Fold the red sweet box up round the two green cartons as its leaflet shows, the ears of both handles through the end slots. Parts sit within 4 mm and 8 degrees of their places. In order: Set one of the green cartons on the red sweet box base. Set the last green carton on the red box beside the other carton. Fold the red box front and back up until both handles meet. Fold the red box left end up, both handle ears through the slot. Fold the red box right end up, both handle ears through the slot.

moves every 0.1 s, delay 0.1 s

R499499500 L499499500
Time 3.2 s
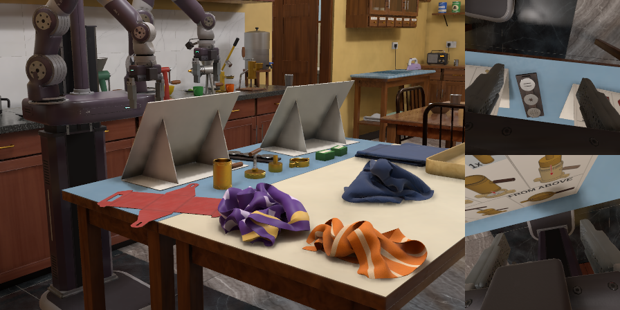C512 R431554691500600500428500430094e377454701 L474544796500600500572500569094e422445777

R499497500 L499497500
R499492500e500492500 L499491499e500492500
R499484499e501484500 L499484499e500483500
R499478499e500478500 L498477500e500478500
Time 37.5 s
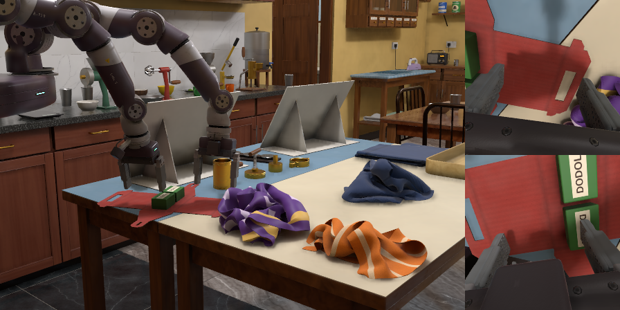C512 R439601613508598520596498471094e403488576 L487600615492599488596504473094e444493622

R501499505500495500500 L501499513500495499500 B488511475
R501499503500495500500 L501499512500495499500 B489511475
R502499503500495500500 L500499512500495500500 B489511475
R502499503500495500500 L501499512501495500500 B488512475
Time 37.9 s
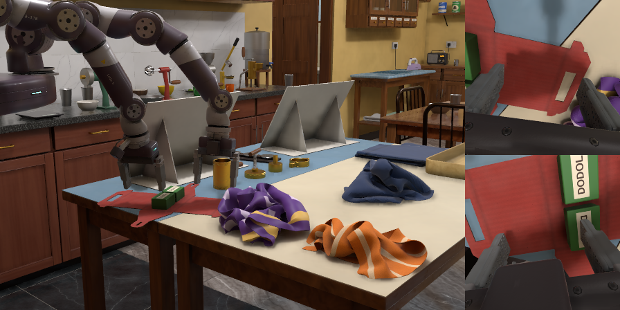C512 R439601613507598519596498472094e400490577 L487600615493599487596504473094e444493623

R502499504500495500500 L501499512501495500500 B488512475
R501499505500495500500 L500498513500495500500 B489511475
R501499504501495499500 L500498512500495500500 B489511476
R501499503501495500500 L501499511500495500500 B489511476
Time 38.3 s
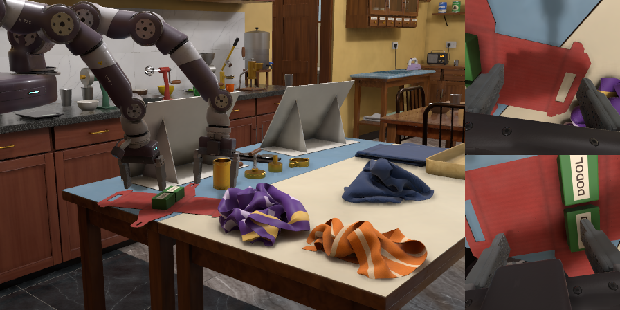C512 R439601614508598520596498472094e396491579 L487600616492599488596504473094e443493625

R501499503500496500500 L500499511500496500500 B489510477
R501499503500496500500 L500498511500496499500 B489510477
R501499503500495500500 L500498511500495499500 B490510478
R501499504500495499500 L500499511500495500500 B490509479
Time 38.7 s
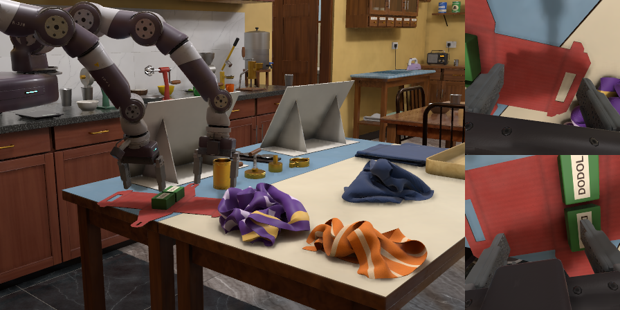C512 R439600614507598520596499472094e393493580 L487600616493599487596503473094e443493626

R501499503500496499500 L501500510500496500500 B490509480
R500499502500497500500 L500499509501497500500 B491509481
R501499503500497500500 L500498509501497500500 B492508482
R501499503500496500500 L500498509500496500500 B492507482
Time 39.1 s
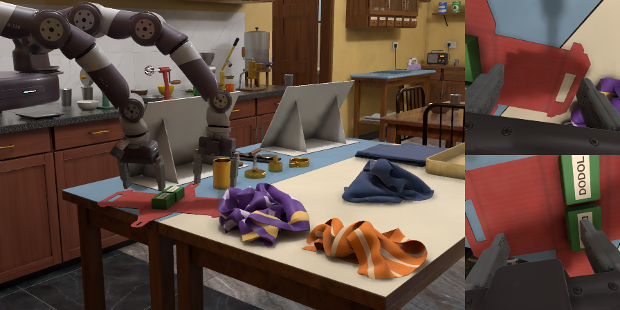C512 R439601614508598519596498472094e390495582 L487601616493599488596504473094e443494628

R500499502500496500500 L500498508500496500500 B492507483
R500498502501497500500 L499498507500497500500 B493507485
R500499502500498500500 L499499507500498500500 B494506487
R500499501500498500500 L500499506500498500500 B494505488
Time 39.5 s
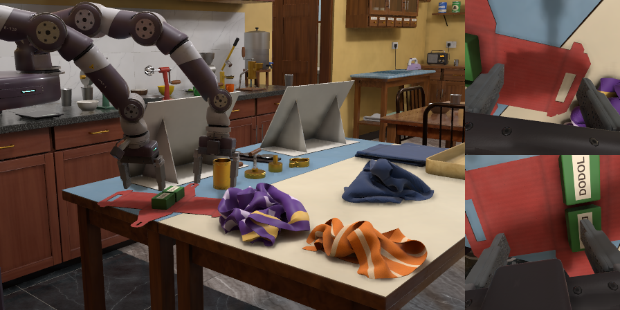C512 R439600614507598520596499472094e388496584 L487600616492599488596504473094e443493629

R500499501500498499500 L500499505500498500500 B495505489
R500499501500498499500 L499498504500498500500 B496504491
R499499501500498500500 L499499504500498500500 B496503493
R499499501 L499499503 B497503494
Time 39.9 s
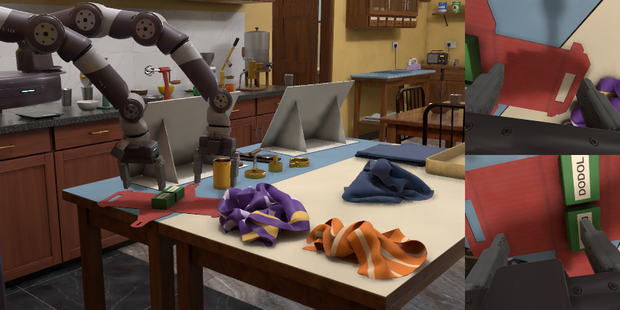C512 R439601614507598520596498472094e387497585 L487601616492599488596504473094e443493629

L499498502500499499500 B498503495
R499499500500499500500 B499502496
hold
L498499500
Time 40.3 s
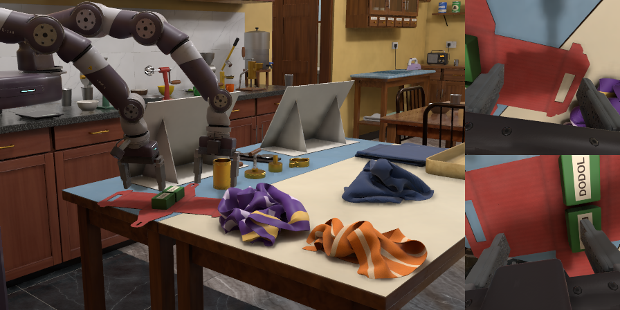C512 R439601614507598520596498472094e387497585 L487600616493599487596504473094e444493629

hold
hold
hold
R494499502501500499500 L495503492499500500500
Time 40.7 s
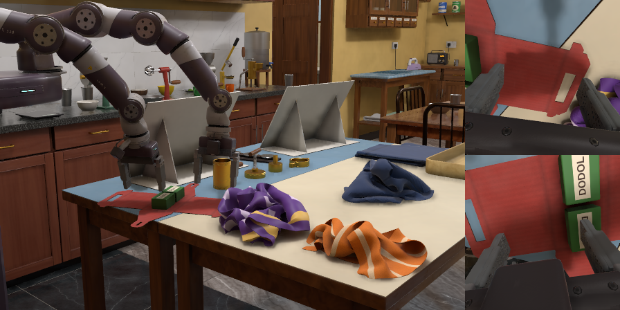C512 R439601614507598520596498472094e387497585 L487600616493599487596504473094e444493629

R490499503502500499500 L491507482498500501500
R485499504502501499500 L488511476497501501500
R482500506503501498500 L489514475496501501500
R478500509503500498500 L491515481496501501500
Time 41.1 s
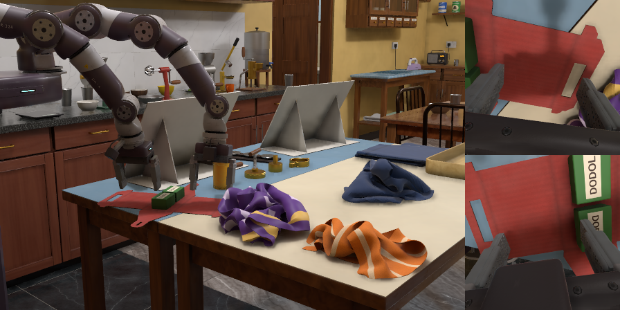C512 R434601616510597523596497471094e385493586 L483605607491598484596504472094e443497625

R476501511503500499500 L494515490
R475503513503501499500 L497512496498500500500
R475506516503501498500 L498509499
R479508518503500498500 L496504500
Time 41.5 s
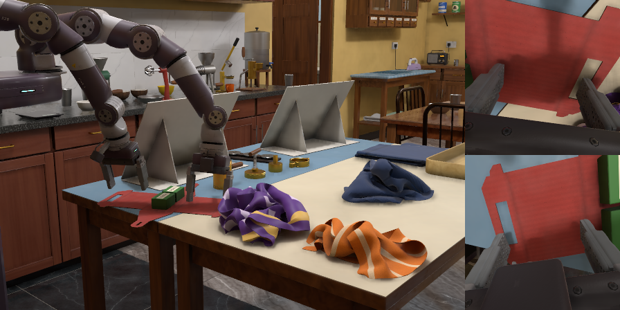C512 R424603622512596527595496470094e381490590 L482611605490598481596504471094e443503624

R483509518502500499500 L493500500
R488509517502500499500 L490500500
R490508516 L489500500
R492507513 L489500500
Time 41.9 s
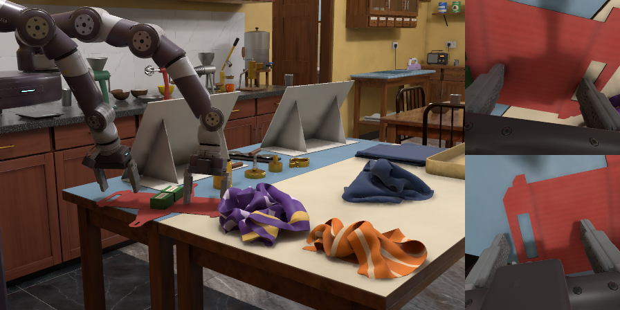C512 R419607629514595529595495470094e378494594 L479611605491598481596503471094e442500624

R493506510501500500500 L491499500
R495504508 L495497500
R496502506 L501494500
L512493502500501501500
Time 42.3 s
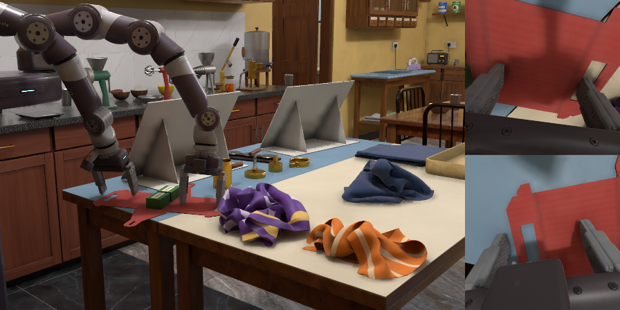C512 R417609633514595530595496470094e377496597 L478611605491598481596504471094e442499624

R498500500 L520495504
L521498505500501500500
R499499500 L518500505500501500500
L511500503
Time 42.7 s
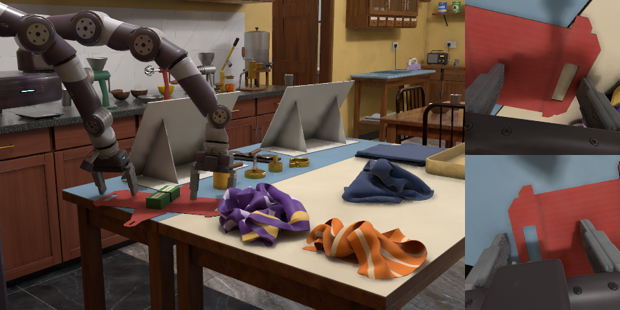C512 R417609633514594530595496470094e376496597 L487610607489598481595505469094e443506626

hold
hold
hold
hold
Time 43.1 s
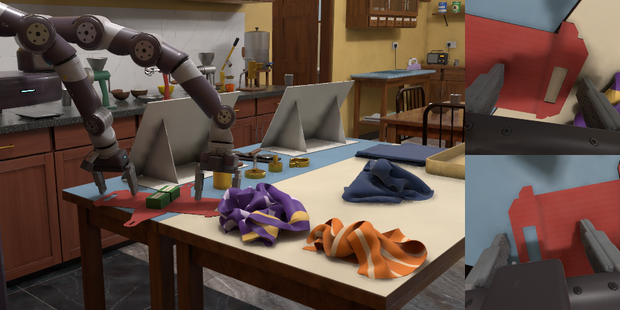C512 R417609633514594530595496470094e376496597 L488610607489598481595504469094e443507626

R501503499 L498502500
R502507498 L497504501501501499500
R504505498 L494503502
R505501498 L493500502
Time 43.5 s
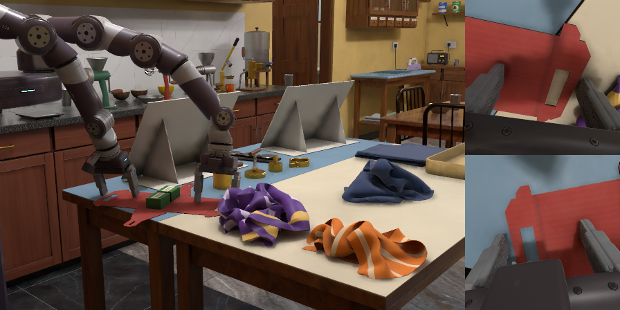C512 R418611633513595530595497470094e377498596 L487611607490598482595504469094e443507626

R505500498 L494499501
R503498499 L497498500
R503495499 L496495500
R502492499 L495491500
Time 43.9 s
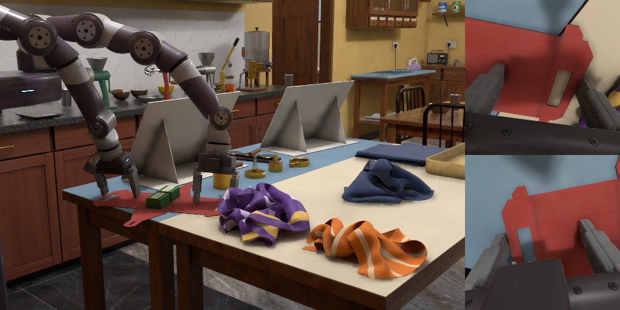C512 R419610633512595530595497470094e378498596 L487611607491598482595503469094e443505626

R502488500 L494489501500500500500
R502487500500501499500 L494489501
R503487499500501500500 L494489501500500500500
R503486499501500501500 L493488501499500500500
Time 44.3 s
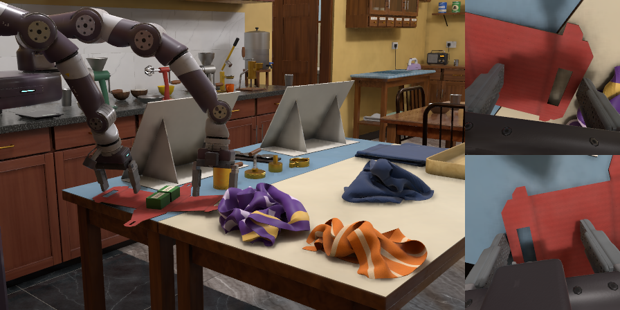C512 R419606632512595530595498469094e378494596 L486606608493598481595501469094e443499626

R504486499 L493488501499500499500
R504487499500500500500 L492488501
R505487498500500501500 L492488501500500500500
R505488498 L493490501
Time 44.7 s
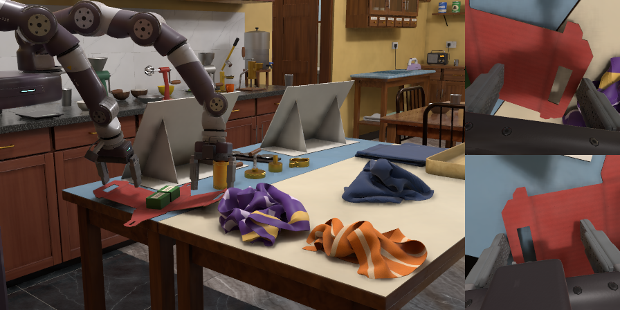C512 R420601632509595531595501470094e379490595 L485601608496598480595498469094e443492627

R502496499 L495498500
R499504501500500497500 L498506499501500503500
R498509501499500496500 L499510499501500504500
R498509501499500496500 L500511499501500504500
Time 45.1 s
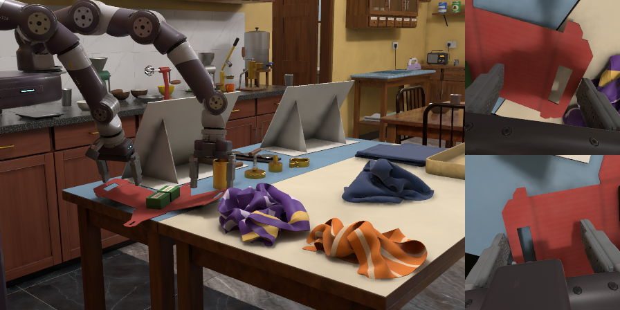C512 R420602632510595531595500470094e379491595 L486602608494598480595500469094e443494627

R498509501499500496500 L499511499501500503500
R498508501 L499510499501500503500
R495505501499500497500 L502506499
R492502499499500497500 L505503499501500502500
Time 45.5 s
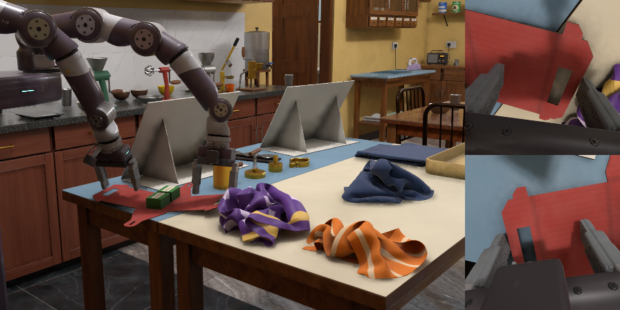C512 R419606633514595529595496469094e377494596 L487607607490598482595504469094e443502626

R487503486497500498500 L506502505502500502500
R486505472494500499500 L505504511503500502500
R488505468493501498500 L503504511503500502500
R490503472493501498500 L501503508503500502500
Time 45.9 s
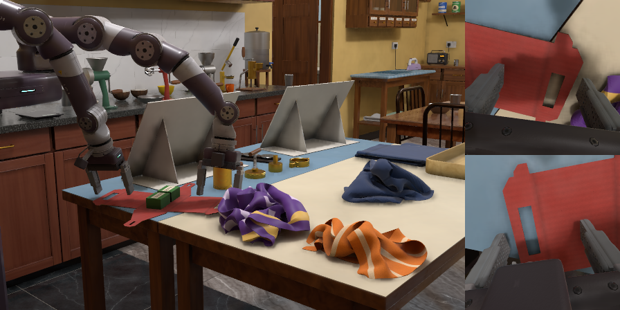C512 R414608624516596523595491469094e375492594 L489608611486598485595508469094e443509627

R493501482
R496500493 L499499501
hold
hold
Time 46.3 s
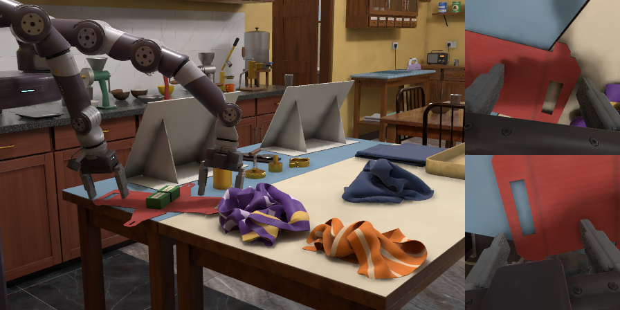C512 R412609620517597519595489469094e375491593 L490609612485598487594510469094e443511628

hold
hold
L498498500
R498500499
hold
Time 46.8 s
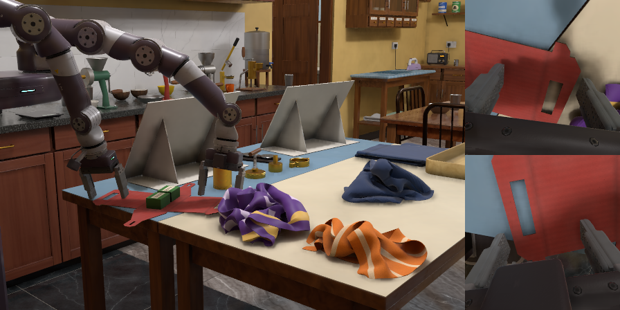C512 R412609619517597519595489469094e375491593 L490609612486598487595510469094e443511628

hold
L498499500
hold
R499501499 L498500500
R500506497500500501500 L497503501
R502507496500499502500 L496504501499499499500
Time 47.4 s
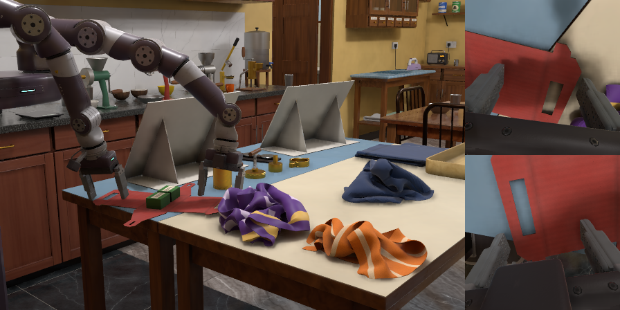C512 R413610619516597519595490469094e376492593 L489610612485598487595510469094e443511628

R504504496 L494502502
R503498498 L493497502
R501492499 L494491501
R501485499 L495487500
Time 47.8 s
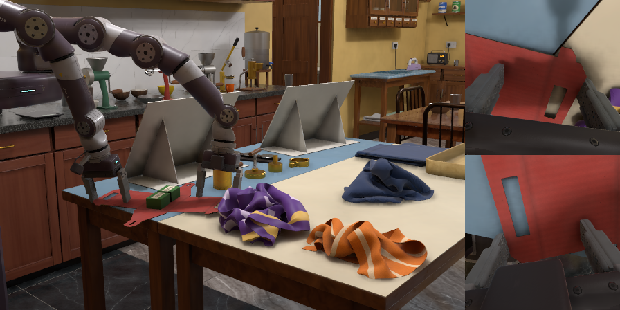C512 R414609618514597519595492471094e378492592 L488608613487598485595508470094e443507628

R503479499 L495484500
R505475499500501498500 L493480501
R508472498 L491475502500500502500
R511469497500500498500 L487470503499500503500
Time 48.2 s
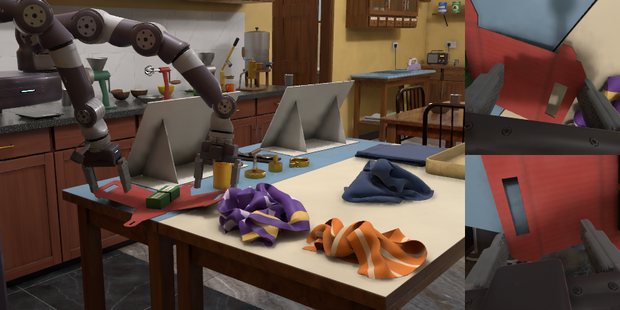C512 R416601617515597519595491470094e378483592 L486601613487598485595508470094e444497629

R514467496499500497500 L483468504499500503500
R518467495e507473497 L480468506499501504500e497481502
R522468493499501497500 L476468507499501504500
R526471491499502496500 L473470508500501504500
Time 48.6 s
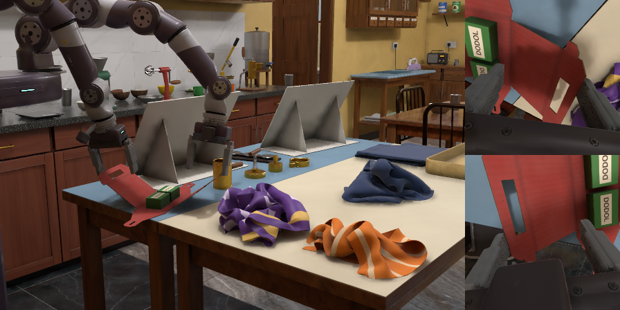C512 R423587615518597518595488470094e380472590 L479588616483597484594512469094e440482631

R528474489498504494500 L470472510501503506500
R531477488497506492500 L468476512501506508500
R533481486497507492500 L465480513502507509500
R534485486497507492500 L464485513502507508500
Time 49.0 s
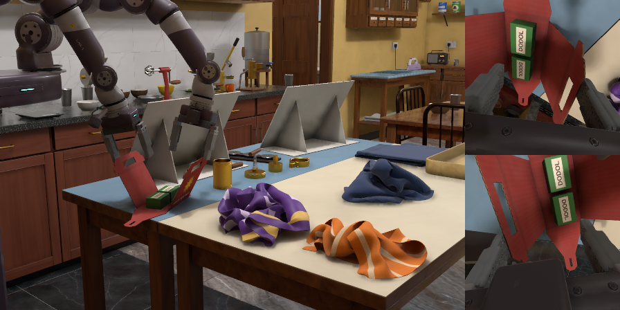C512 R436577610528595513591479464094e381467587 L466578621473595487591521463094e436470633

R533490487497505494500 L465490512502505506500
R529495489499503499500 L468494510502503504500
R520501491502502506500 L472497509
R512504495505501511500 L480499506
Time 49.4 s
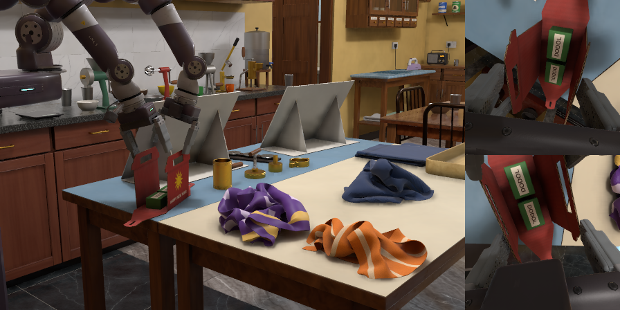C512 R449576605528595510589478459094e385472583 L452575626467594490587527460094e432464634

R505506498507500513500
R501507502507500512472 L497499500500500501500
R498508507505500509500
R496508508503500505467 L499499500
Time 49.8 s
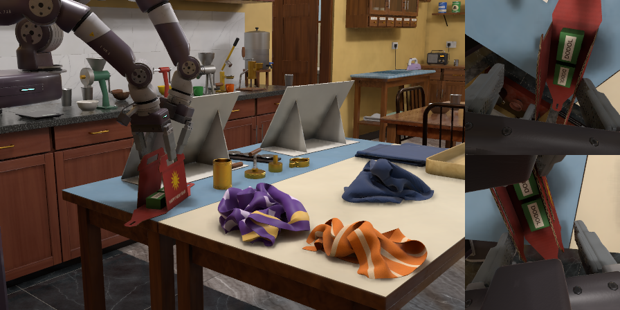C512 R450579606511598519591498458066e389483580 L450575626466594490587527460094e432463635

R494507506
R494506503501498500500 L501499505500500498500
R496504501500495500500 L504499514500499496500
R498503499500493500500 L509501525500497494500
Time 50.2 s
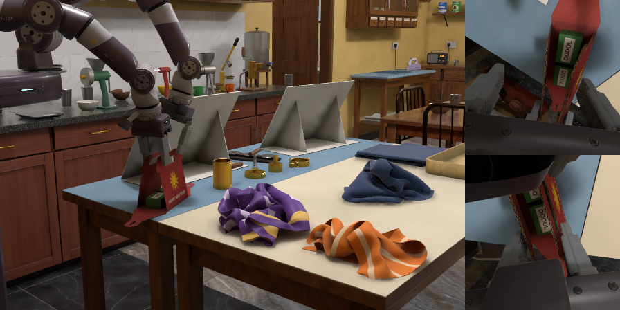C512 R449582608509598520592500461046e389486581 L451575629469594490588525460094e431463636

R498502500500492500500 L513503536500497492500
R498503500500493499500 L515512539500497491460
R498505500 L517527536500497491460
R498506499 L516538525500497491470
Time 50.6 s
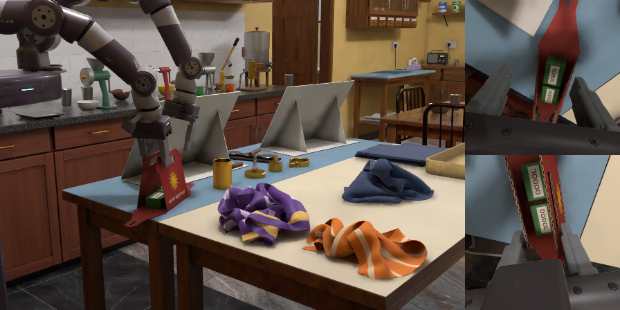C512 R449583608508597521595499470046e389487580 L458582644480597488592514464054e433467647

R498506499 L514541513500497491500
L510536505500497491500
R499500500 L507528502500497491500
R498499500 L504518501501498493500
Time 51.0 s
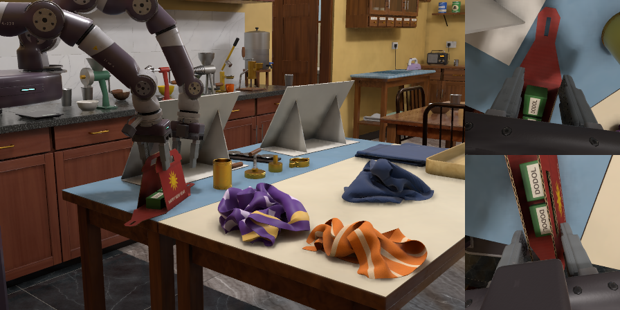C512 R449585608507598521595499470046e390489580 L464597648492599486595503468046e435479651

hold
hold
hold
hold
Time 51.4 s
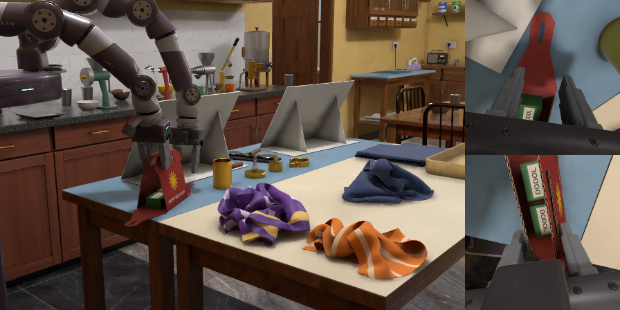C512 R449585608507598521595499470046e390489580 L464599648495599487595501469046e435480651

R498503500
R498507500501499501490
R498509500
R498510500500500500488
R496511500
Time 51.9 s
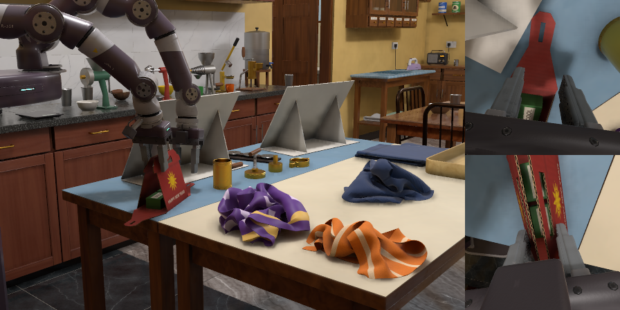C512 R449587608507597522596500470024e390492580 L464599648495599487595500469046e435480651

R497508500500500500490
hold
R498502500501500500497
hold
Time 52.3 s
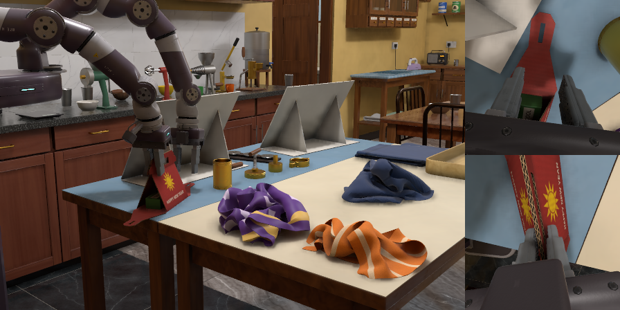C512 R448589608507597521596500470013e390493580 L464599648495599487595500469046e435480651

R498501500500500500500
hold
hold
R499499500
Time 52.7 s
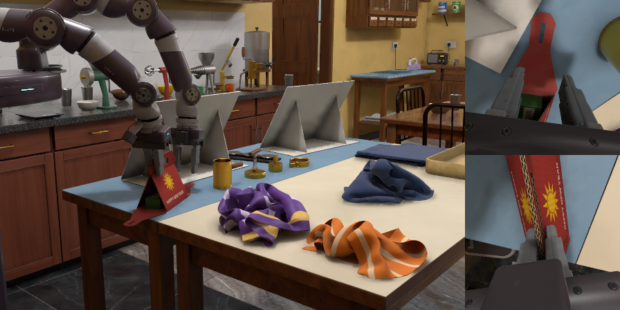C512 R449589608506597521596500470013e390493580 L464599648495599487595501469046e435480651

hold
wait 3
R498500500500500499503
R498501500
hold
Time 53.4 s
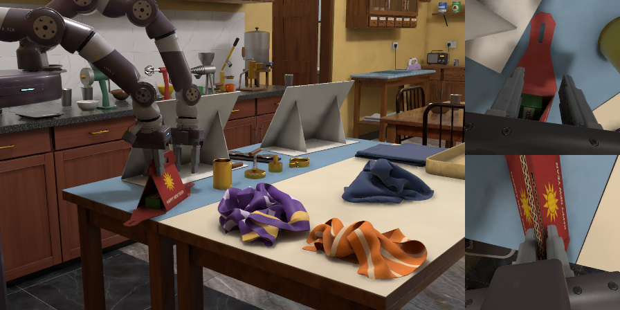C512 R449589608507597521596499470016e390493580 L464599648495599487595501469046e435480651

hold
R498502500500500500492
hold
hold
hold
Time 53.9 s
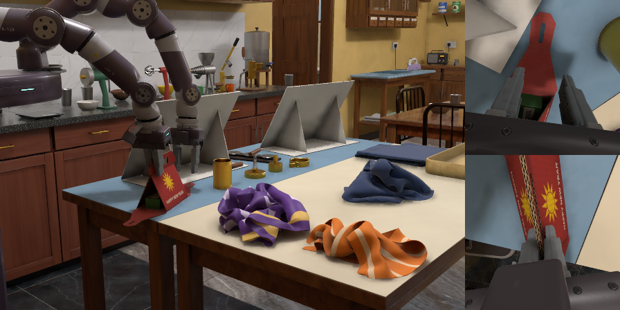C512 R448589608507597521596499470010e390493580 L464599648495599487595501469046e435480651

hold
R498500500
R498499500
R498498500
R498497499500500500496
R498497498500500500509
R498498495500500500510
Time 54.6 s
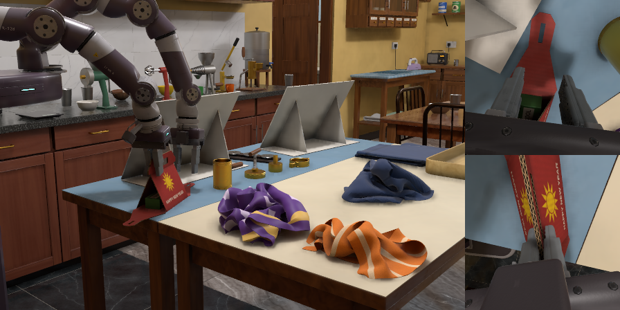C512 R448589608507597521596500470009e390492580 L464599648495599487595501469046e435480651

R498498493
R497499491500500500490 L499500499
R497499489 L499502499
R498499487 L498504498
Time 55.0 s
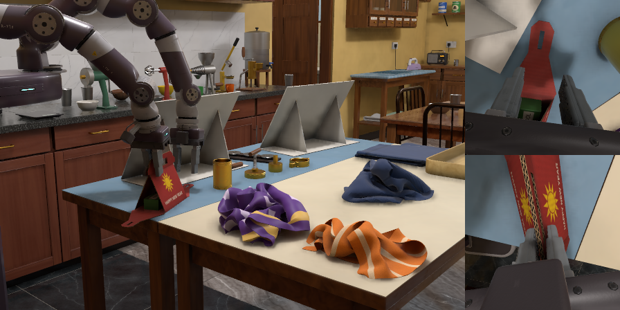C512 R448589604507597521595500470010e390491578 L464600648495599487595501469046e435481651

R498498487500500500497 L498506498
R497498487 L498507498
R497499488 L498507498500499499500
hold
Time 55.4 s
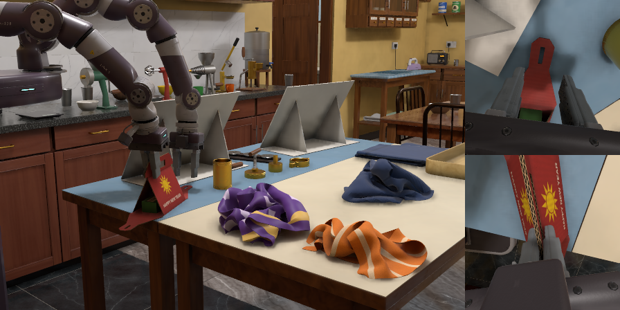C512 R447589599507597521595500470008e390489575 L464603647496599487595500469046e436483650

R498498498
L499499500
R499498499500500500504
hold
R498499500500500500496
